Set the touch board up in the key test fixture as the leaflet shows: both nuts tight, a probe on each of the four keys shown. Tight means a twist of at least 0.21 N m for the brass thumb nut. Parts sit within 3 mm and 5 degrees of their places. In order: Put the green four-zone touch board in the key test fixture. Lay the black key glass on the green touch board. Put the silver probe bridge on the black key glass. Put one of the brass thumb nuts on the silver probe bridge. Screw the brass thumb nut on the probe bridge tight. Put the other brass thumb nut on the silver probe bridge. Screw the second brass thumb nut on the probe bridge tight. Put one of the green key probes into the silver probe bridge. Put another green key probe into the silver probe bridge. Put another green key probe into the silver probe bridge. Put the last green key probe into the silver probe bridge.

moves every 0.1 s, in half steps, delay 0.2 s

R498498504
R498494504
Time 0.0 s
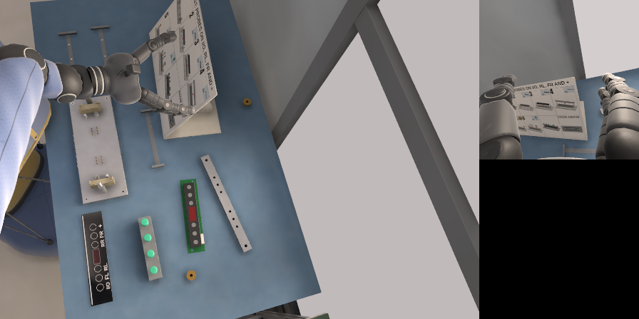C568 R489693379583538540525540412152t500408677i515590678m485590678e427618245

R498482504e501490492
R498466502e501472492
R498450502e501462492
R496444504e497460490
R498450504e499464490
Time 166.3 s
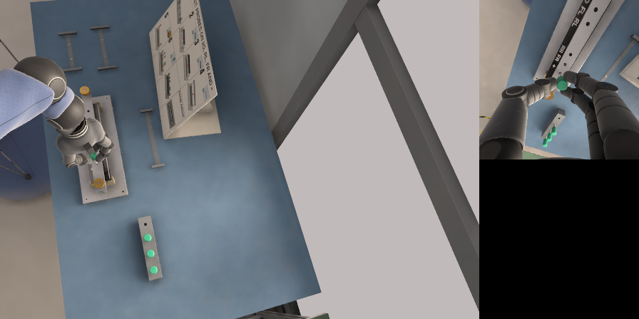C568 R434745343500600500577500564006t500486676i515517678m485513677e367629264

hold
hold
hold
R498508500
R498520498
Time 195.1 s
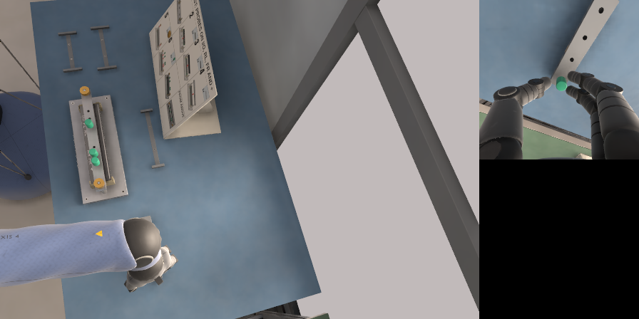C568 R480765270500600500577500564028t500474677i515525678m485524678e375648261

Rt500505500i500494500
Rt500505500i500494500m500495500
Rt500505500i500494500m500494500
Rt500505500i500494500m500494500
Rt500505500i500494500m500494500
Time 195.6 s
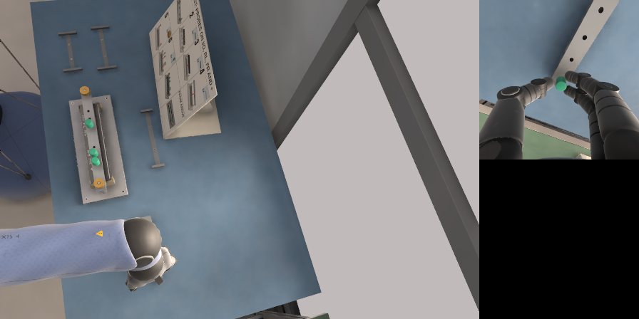C568 R480765270500600500577500564015t500480677i515518679m485518678e374648261

Rt500502500i500494500m500494500
Rt500502499i500497499m500498499
Rt500507497i500495497m500495497
Rt500512495i500493496m500493496
R498494502t500512495i500492496m500492496
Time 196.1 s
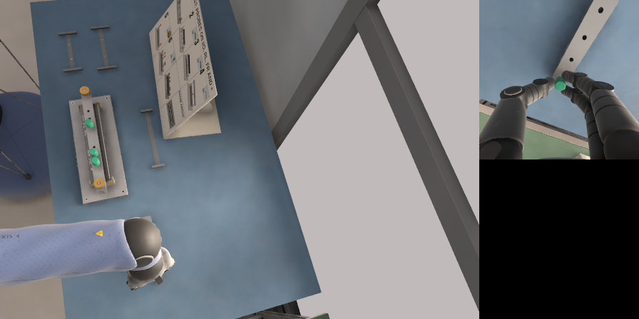C568 R480765270500600500577500564009t500483677i515513678m485514678e374648261

R498482502m500491497
R498470502
R498454502
R496444504
R493444513e501476508
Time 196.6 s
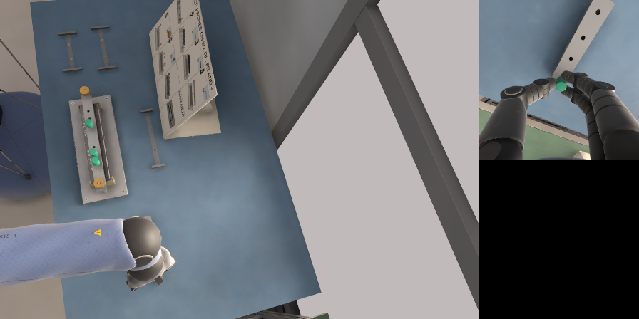C568 R480760270500600500577500564007t500484676i515513678m485514678e373646261

R488450521
R480456542
R468462563500500502500
R456464585
R449466601e484486496
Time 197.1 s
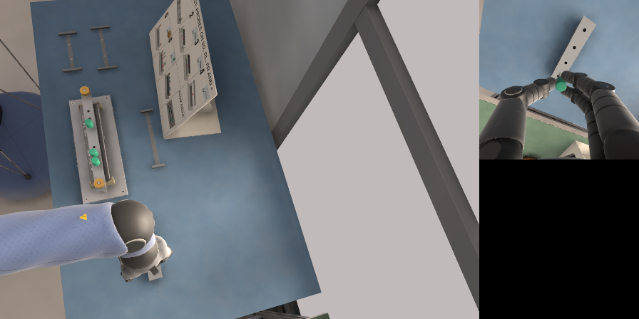C568 R476748278500600499577500564007t500484676i515513678m485514678e370641261

R444470612e488488497
R443472616e492486501
R441476616e496488502
R441476618e503488506
R441476618e507476513
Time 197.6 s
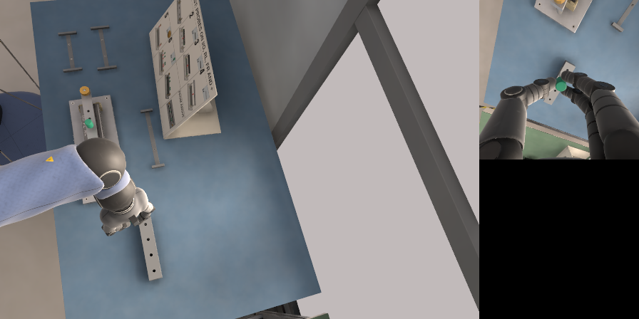C568 R462741306501600499577500564007t500484676i515513678m485514678e366636260

R441476618e510456525
R439478620e513456527
R439476620502502502500e519470526
R441478618e523476526
R441478618e529476531
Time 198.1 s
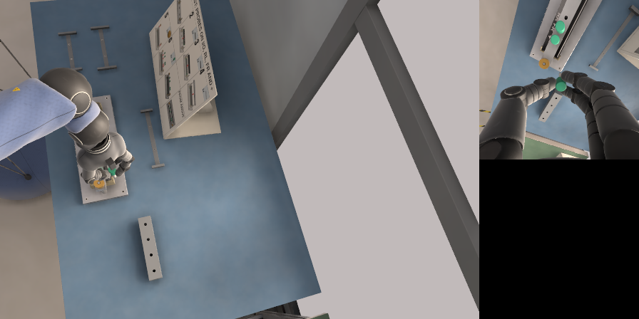C568 R447736337501600499577500564006t500484676i515513678m485514678e369626266

R441478618e533474535
R441482620e538474541
R443488616e540476544
R446494608e541480546
R454502591e538488541
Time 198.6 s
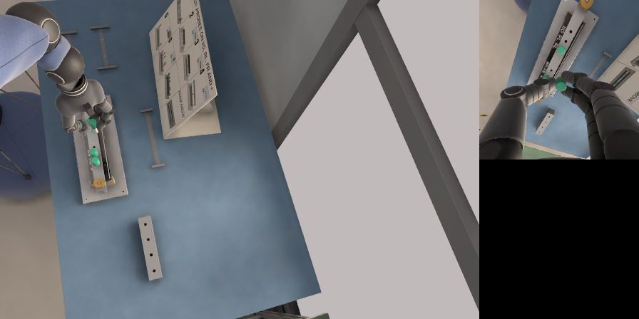C568 R432732367501600499577500563006t500484676i515513678m485514678e379617278

R463512572e535498533
R475524549
R485530528
R493526513
R497518506
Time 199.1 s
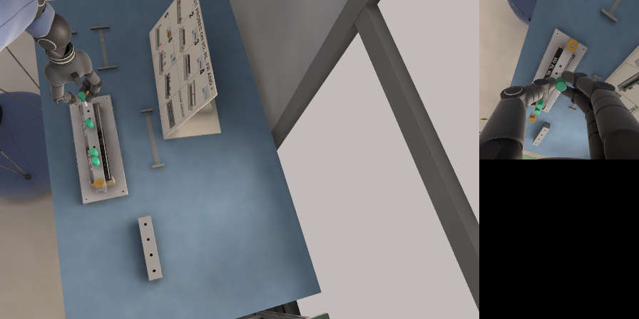C568 R424736383500600499577501563006t500484676i515513678m485514678e388616288

hold
hold
hold
R498506504
R496516504
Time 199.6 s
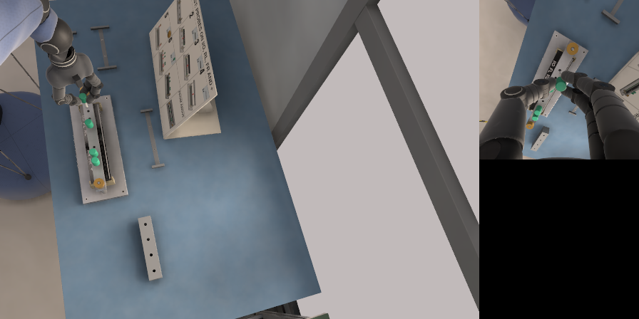C568 R424739384500600500577500563006t500484676i515513678m485514678e390617288

R496520502
R496520502
R496516502e506510497
R498514502
R498508504
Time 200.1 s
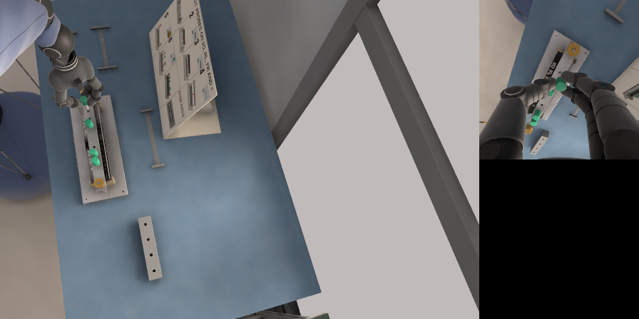C568 R423744384499600500577501563006t500484676i515513678m485514678e392620288

R498506504
R498502502
hold
Ri500493498m500491496
hold
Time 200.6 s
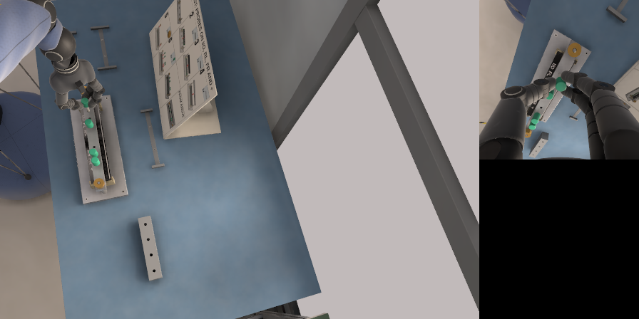C568 R423746384500600500577500563006t500484676i515513678m485514678e393621288

hold
R496504502
R496514502
R496522502
R496526502
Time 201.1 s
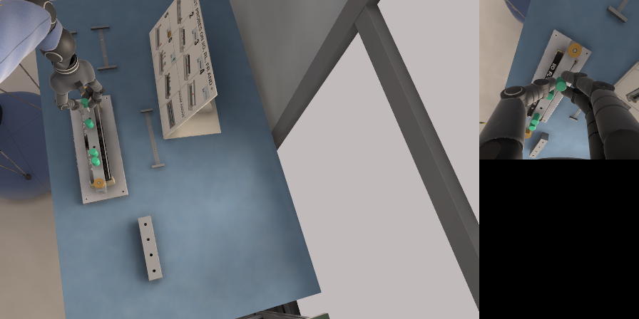C568 R423748384500600500577500563006t500484676i515513678m485514678e394622288

R496524502
R498520502
R498512502e502508498
R498506502
hold
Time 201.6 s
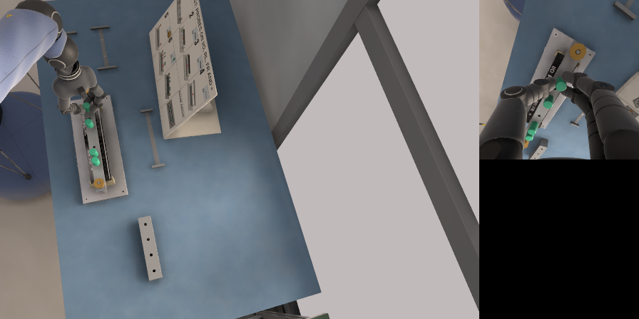C568 R423754384499600500577501563006t500484676i515513678m485514678e397626289

hold
hold
Rt500506498i500496499m500495498
Rt500499500i500499500m500499500
Rt500498500i500501500m500501500
Rt500497500i500503500m500503500
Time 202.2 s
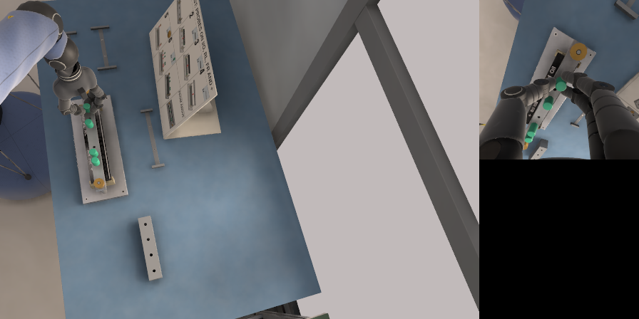C568 R423754384500600500577500563007t500484676i515513678m485514678e397626289

Rt500497500i500504500m500504500
Rt500492500i500511500m500509500
Rt500485500i500518500m500516500
Rt500479500i500523500m500522500
Rt500485500
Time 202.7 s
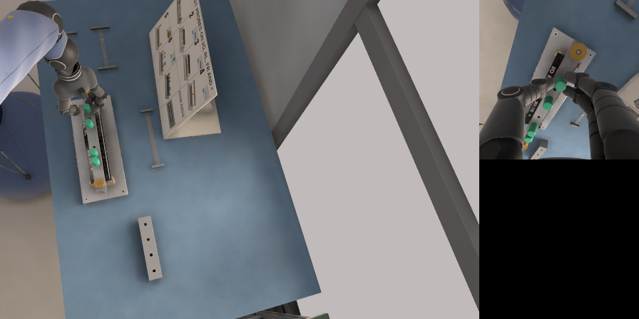C568 R423754384500600500577500563022t500476676i515521678m485521678e397626289

hold
hold
Ri500501500m500501500
R498492502
R498480502
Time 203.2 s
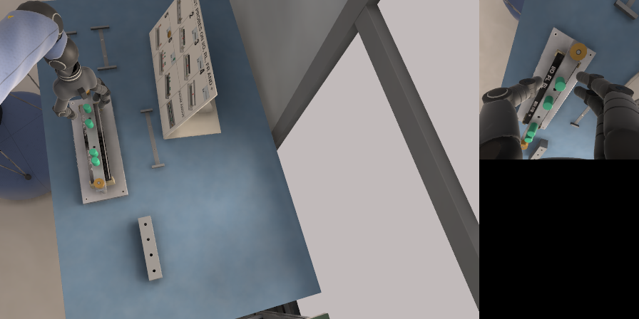C568 R423754384500600500577500563060t500458677i515541678m485541678e397626289

R498462502
R498446502
R504438504e475470494
R515436509500500498500e476466498
R523442512501500492500e478472496
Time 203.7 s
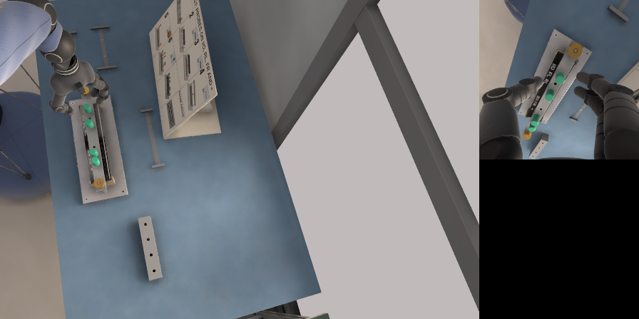C568 R424744384500600500577500563060t500458677i515541678m485541678e392620288

R527450511502500480500e475480490
R523460510501500472500e475484486
R517472508501500472500e481492488
R513478507502500478500e485496487
R511484507501500488500
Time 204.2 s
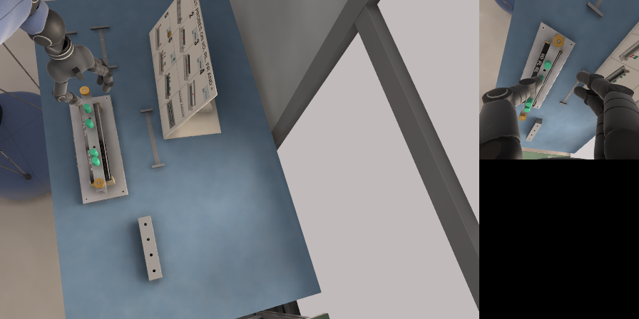C568 R430732387517598501576486563060t500458677i515541678m485541678e387614288

R505492506
R500496504500500498500
hold
hold
hold
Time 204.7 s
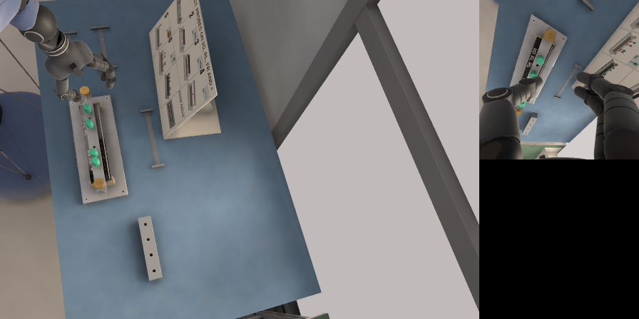C568 R432730387523597502575481563060t500458677i515541678m485541678e386613287

R498498502
hold
hold
hold
hold
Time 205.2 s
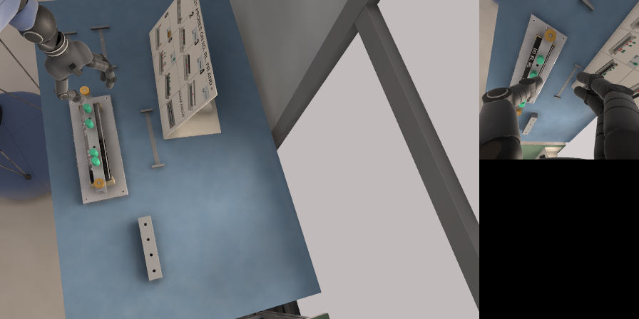C568 R432731387523597502575481563060t500458677i515541678m485541678e386613287

hold
hold
hold
hold
hold
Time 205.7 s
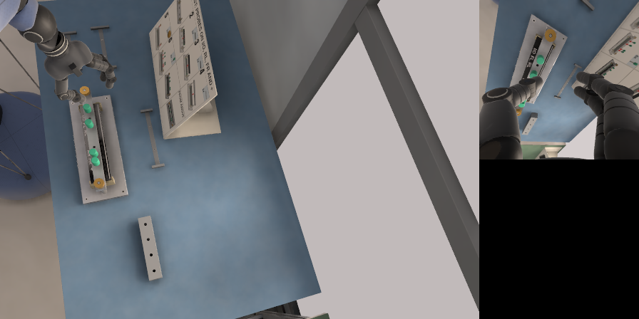C568 R432731387523597502575481563060t500458677i515541678m485541678e386613287

done
